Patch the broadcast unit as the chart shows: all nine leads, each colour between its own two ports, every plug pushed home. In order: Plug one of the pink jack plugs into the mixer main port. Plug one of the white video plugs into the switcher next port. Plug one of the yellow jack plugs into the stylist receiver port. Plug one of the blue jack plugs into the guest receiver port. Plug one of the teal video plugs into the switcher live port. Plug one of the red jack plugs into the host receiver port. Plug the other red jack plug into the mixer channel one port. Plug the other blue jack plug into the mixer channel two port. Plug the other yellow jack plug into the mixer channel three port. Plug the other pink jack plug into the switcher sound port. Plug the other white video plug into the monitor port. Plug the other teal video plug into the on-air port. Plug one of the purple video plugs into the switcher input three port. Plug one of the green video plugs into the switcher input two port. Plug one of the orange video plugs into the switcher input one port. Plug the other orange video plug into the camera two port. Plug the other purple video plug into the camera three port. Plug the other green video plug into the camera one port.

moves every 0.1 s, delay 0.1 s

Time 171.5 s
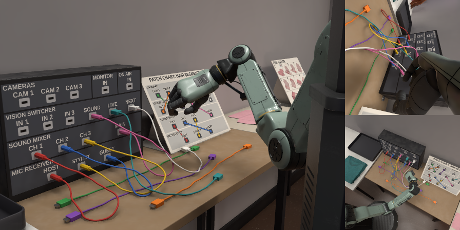C513 R509565536459573554417494445014t522533628i523580630m508552589r487548580e574567454

R525531532503510501500
R517536531503511501500
R507541528503511500500
R498543523503510500500
R494538515503507500500
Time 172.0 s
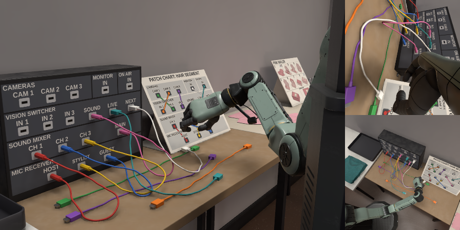C513 R517584551468570563409494460014t522533628i523580630m508552589r487548580e578569451

R494529508502504500500
R496516503
hold
hold
hold
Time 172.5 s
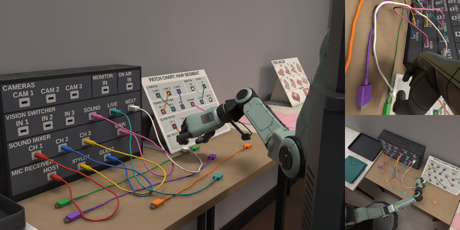C513 R516594555471569566407495465014t522533628i523580630m508552589r487548580e577570449

R495505509
R492511517
R492514517
R494514513
R497513507500500499500
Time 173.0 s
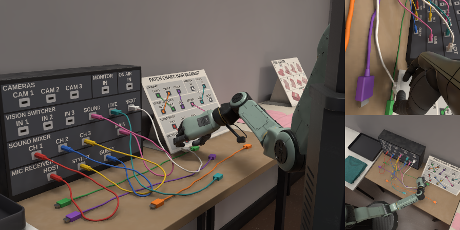C513 R512600562471569566407495464014t522533628i523580630m508552589r487548580e576567455

R499512503t500501500i500498500
R499509501500500500500t500505500i500495500
R500504500
Ri501495500
Rt500500501i500498500
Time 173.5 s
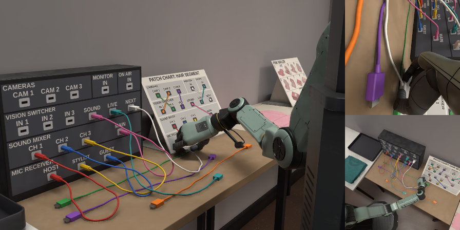C513 R512604563471569566407495464008t522537629i524576631m508552589r487548580e575566456

R500500500t501502499i501495498m500500499r500500499
Rt501508496i502491495m500500496r500500496
Rt501513493i502487493
R500499500m500500496r500500496
Rt501513495i503486494m500500496r500500497
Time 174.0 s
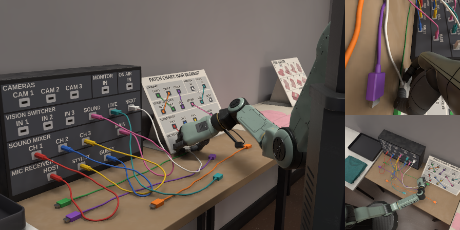C513 R512604563471569566407495465006t523538628i524574630m508552585r487548576e575566456

Ri503486493m500500496r500500497
Rm500500496r500501497
Rm500500496r500501497
R500498500t501515493i502484491m500500496r500501497
R500489499t501517491i503481489r500501497
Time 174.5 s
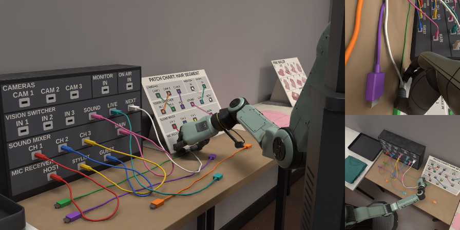C513 R512603563471569566407495465005t523538628i525573631m508553579r487549571e575566456

R500477498t502518491m500501498
R500466495499499500500t501519491i504480489r500501498
R498458491499498500500m500501499r500502499
R496455487499498501500
R492454483499498501500
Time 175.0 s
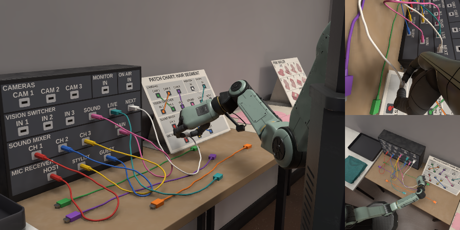C513 R511584559470570565407495463006t523538628i525573631m508554576r486552568e575566456

R488454480499498501500
R485456478499498501500
R481460476499498501500
R477463475499498502500
R473466473499498502500
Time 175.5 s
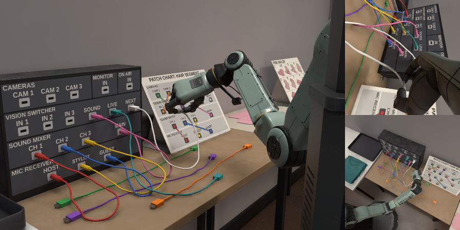C513 R503563547467570563409493460006t523538628i525573631m508554576r486552568e572565456

R471470472499498502500
R468474471
R466478470500498502500
R464481470
R462484470499499502500
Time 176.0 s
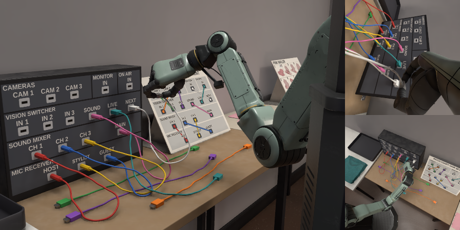C513 R484547529463569562410490458006t523538628i525573631m508554576r486552568e561564454

R460487471499499503500
R459490472500499503500
R458493476500499503500i503480487
R458497481
R464500491500499502500
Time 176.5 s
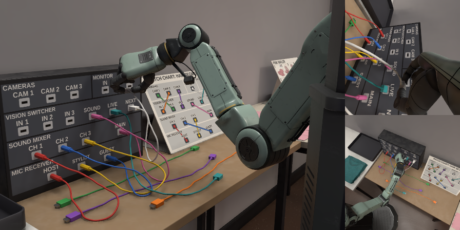C513 R462542516460568561411486457006t523538628i525573631m508554576r486552568e552563450

R474502499
R487502502
R497501502501500501500
hold
hold
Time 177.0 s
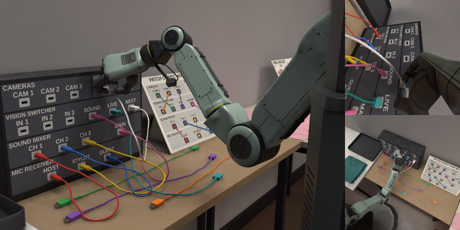C513 R453542515458567561411485456006t523538628i524573631m508554576r486552568e547561449

hold
R501500501500495500500
R502500502500489500500
R503500504500486499500
R503500505500483499500
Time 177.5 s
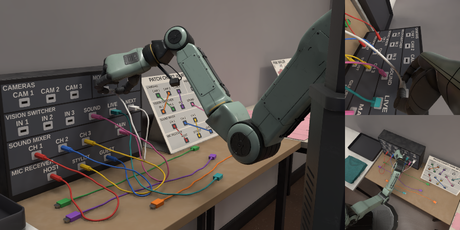C513 R453543515450567555418485444006t523538628i524573631m508554576r486552568e548560453

R503500505500482499500
R503500504500483499500
R502500503499487499500
R502499502499491499500
R501499501500495500500
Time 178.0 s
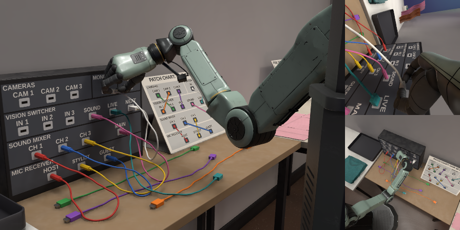C513 R454543517438568540436486424006t523538628i524573631m508554576r486552568e547553463

hold
hold
hold
hold
hold
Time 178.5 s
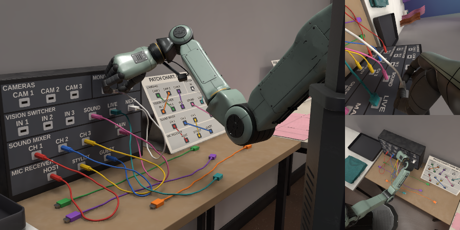C513 R454542517437568539437486423006t523538628i524573631m508554576r486552568e547553463

hold
hold
hold
hold
hold
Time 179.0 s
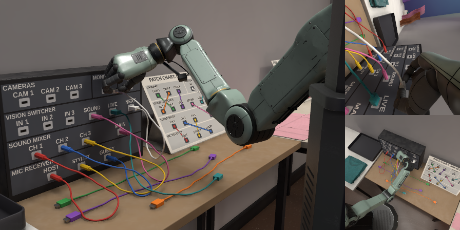C513 R454542517437568539437486423006t523538628i524573631m508554576r486552568e547553463

hold
hold
R498500501
R496500503
R496500503
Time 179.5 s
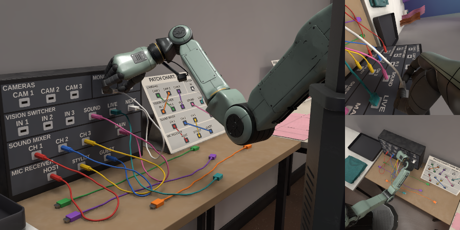C513 R453543517437568539437486423006t523538628i524573631m508554576r486552568e547553463

R497499503
R497499503
R497500502
R497500502
R497500503
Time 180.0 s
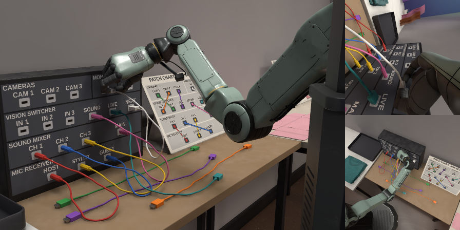C513 R452542519437568539437486423006t523538628i525573631m508554576r486552568e546552464

R496501503
R496501503t502519492i504479487
R495501503
R494501504
R494501505
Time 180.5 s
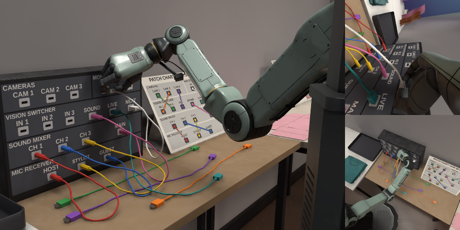C513 R451542519437568539437486423006t524538628i524573631m508554576r486552568e545551465

R493502506
R492502506
R492502506500501500500t500520490i504480489
hold
R497502505
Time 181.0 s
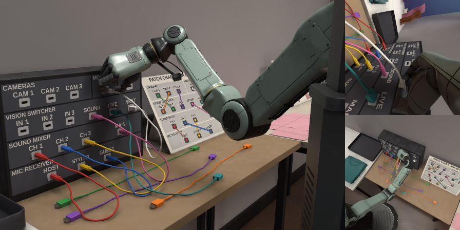C513 R449543520438568540437487424006t524538629i525572630m508554576r486552568e545550465

hold
hold
hold
hold
hold
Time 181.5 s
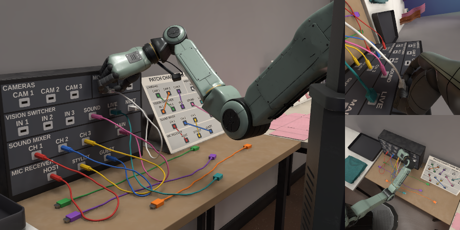C513 R450543520438567539437486424006t523538629i525572631m508554576r486552568e545550465

hold
R499500502t501516492i502485492
R500500500t500505498i500495498
R501500500t500499500i500500501
R501500500i500501500
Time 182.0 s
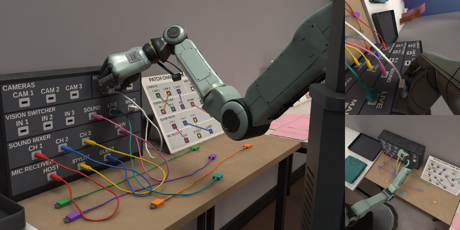C513 R450543520438568539437486424007t523537629i525573631m508554576r486552568e545551465

R503500498500499500500t500499500
R506502495500498500500t500499500i500501500
R509503492500497500500t500497499i500503499
R511503490500497500500t499504498i499496498m500499513r500496512
R509501492500497500500t500513496i501488495m500499510r500497509
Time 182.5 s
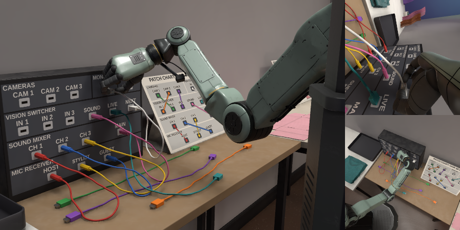C513 R453543517436567537440486421009t523535628i524575630m508553579r487550570e547553463

R506501495t501520492i502482491m500500504r500499504
R503501497t500497502i500502502m499500504r500500503
Rt499494502i499503503
Rt500502499i501495499m500500502r500500501
R500499500t502513494i503485493m500500496r500500496
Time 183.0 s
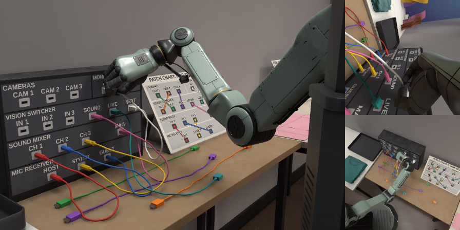C513 R455544515436567536441487420000t522541627i525567629m508552589r487549579e548554463

R499500502t500500501i500501501m500500501r500500501
Rt499500502i499502502
R499500502t500508498i500495498m500500501r500500501
R497500503t502516493i502487493m500500496r500500496
R496500503t502517491i503485492r500500496
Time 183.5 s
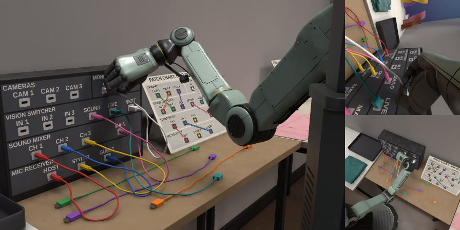C513 R455544516436568536441486420000t523546627i526563628m508552587r487549577e548553463

R496499503t502517491i503485492m500500496r500500497
R495499504t501513493i502488494m500500496r500500497
R494500505t501511495i502491496m500500496r500500497
R493500505t500508497i501493498m500500496r500501497
R493500505t499505498i499496499m500501498
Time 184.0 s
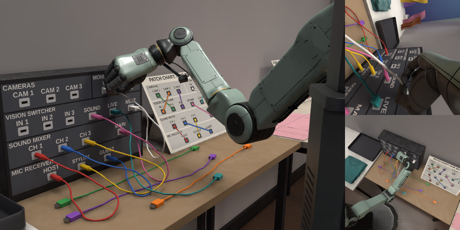C513 R454544516436568536441486420000t525547627i528562628m508552581r487549572e547553464

R493500505t498502500i497499501m500501501r500501500
R492500507t499501500i499499501m500500503r500500502
Rm500500504r500500503
Rr500499503
hold
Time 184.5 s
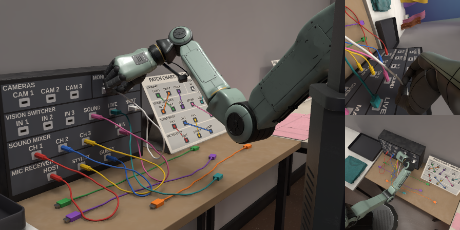C513 R454544516436568536441486420000t524545627i526562628m508553583r487549574e547552464

hold
Rm500500502r500500501
hold
hold
R497500504t499501501i500501502r500500501
R500499501t499496502i499508503m500500502r500500502
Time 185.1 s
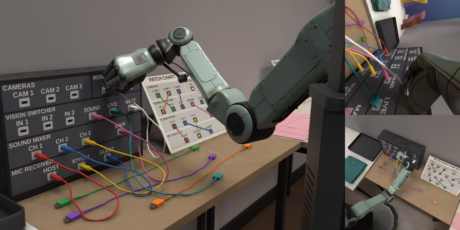C513 R454543516436567536441486420000t524545627i526563628m508553585r487549576e547553464

R500500500t499490503i498514503m500500503r500500503
Rt499489501i498515501r500500503
Rm500500502
R501497499i499504500m500500502
R504492497
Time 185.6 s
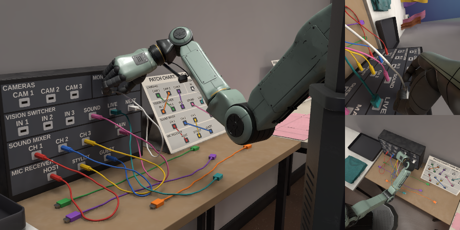C513 R454544516436567536441486420012t522534629i524579630m508553588r487549579e547553464

R508487494
R513487490500503499500
R519490488500507499500
R523498487501511499500
R525505488501515498500
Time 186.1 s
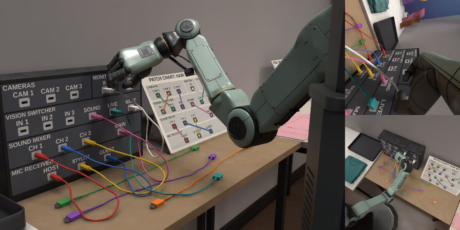C513 R461538512439568541435487425014t522533628i523580631m508553590r487549579e551558459

R526510489501517498500
R525512490502517499500
R524514491501518499500
R524516492501518498500
R524517493501517498500
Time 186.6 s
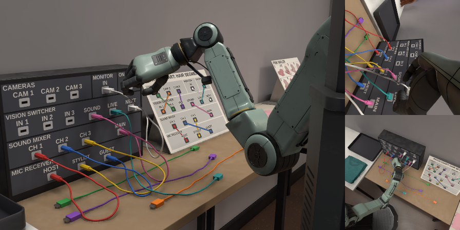C513 R475544507456568558415490448014t522533628i523580631m508553590r487549579e558567446

R524518493501517498500
R524519493501518498500
R524520493501518499500
R524521494501518499500
R524522494501518498500
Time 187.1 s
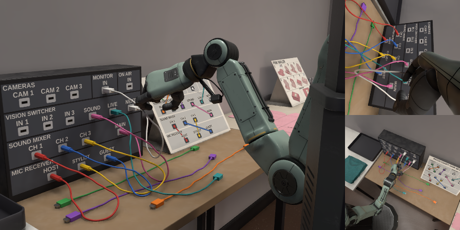C513 R491555504483568571402493482014t522533628i523580631m508553590r487549579e571576425

R524522493501518498500
R524523493501517499500
R525524494502517499500
R525525494501518499500
R525525494501518499500
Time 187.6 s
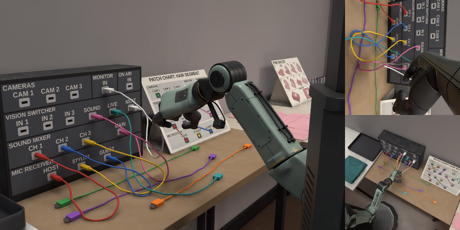C513 R506568500509567574401495517014t522533628i523580631m508553590r487549579e584579409

R525526495501518499500
R525527495501517499500
R525529494502517499500
R525532494502518499500
R524532495501517499500
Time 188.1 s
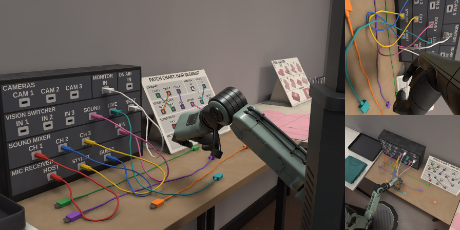C513 R522583497534565567413496549014t522533628i523580631m508553590r487549579e596578401

R518530496501512499500
R512525497501507499500
R506514499500504500500
R501504500
hold
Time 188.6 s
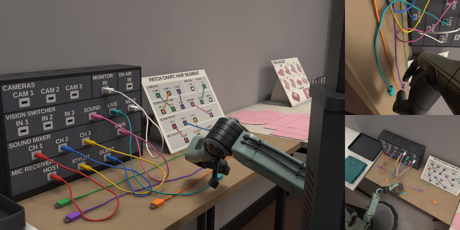C513 R530595495546564561423495563014t522533628i523580631m508553590r487549579e599578399

hold
R506505508
R512510515
R512512515
R509513511
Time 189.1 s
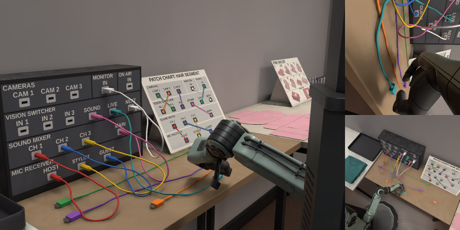C513 R533599500546565561423496563014t522533628i523580631m508553590r487549579e599578397

R505514506
R502513503t500502500i500498500
R501508501t500505500i501495500
R500503500i501495500
Ri501495500
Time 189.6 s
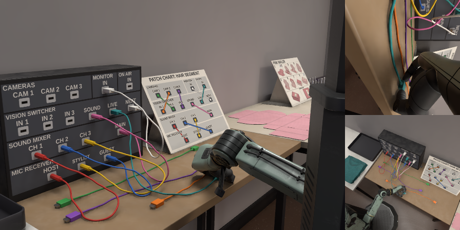C513 R535604502546564561423495563009t522536628i524577631m508553590r487549579e600578396

R500501500t501498500i500498500
Rt501502498i501495497m500500498r500500499
Rt502508496i502490495m500499496r500500496
Rt502513494i502487493
R500500500t501511496m500500496r500500496
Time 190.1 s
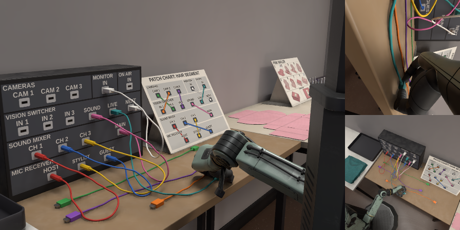C513 R535605502546564561422495563006t523538627i524574630m508552587r487549577e600578396

Rt501512496i503486494m500500496r500500497
Rt500508498i502490496m500500496r500500497
Rt500504499i501493497m500500496r500501497
Rt500505498i500492496m500500496r500501497
R500499500t501508497i502489495m500500496r500501497
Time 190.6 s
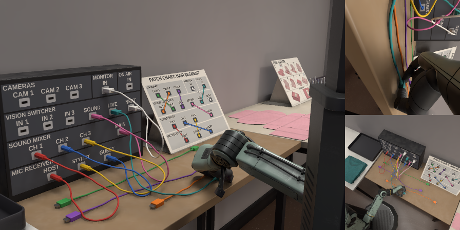C513 R535604502546564561422495563005t523538627i524573631m508552581r487549572e600578396

R500489500t501507498i502492496r500501497
R498476502500499500500t500507498m500501498
R491465505500495500500i501491495m500501498r500501498
R485459507500492500500m500502498r500501499
R481456510499490500500t500508498i501490495
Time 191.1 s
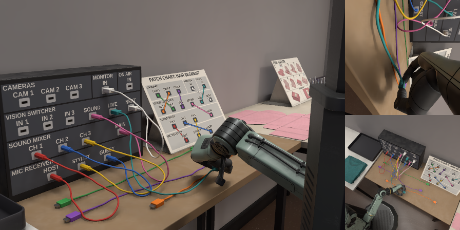C513 R532593504543564564419495559006t522538627i524573631m508553576r487551568e596578399

R478456512499488500500t501510496i502488493
R476456512500487500500t501512495i503487492
R475457512500487500500t501514494i503485491
R474457513500486500500t502516494i504483490
R474458514500485500500t502518492i504481488
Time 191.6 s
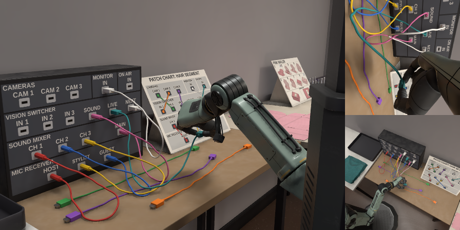C513 R520571510528565571408496540006t522538627i524573631m508554575r487551567e584579410

R473460514500484501500
R472460514500483501500t502519492i501479488
R470462515500483501500
R469466516500482501500
R469471516500482501500
